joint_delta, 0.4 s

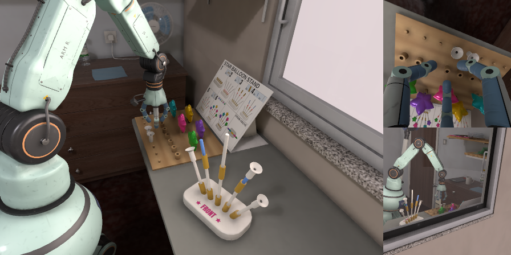R joints -9 23 114 0 34 -41, 420 75 124, 0 2 -100, 65 76 2, 42, tips 0 -29 147, 25 14 146, -25 14 146. Torso joints 258. Base. Camera -148 -546 652, 66 51 -56, 62 -78 3

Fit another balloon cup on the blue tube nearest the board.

R457550500473453565501t500500500i500500500m499500500 B500500500
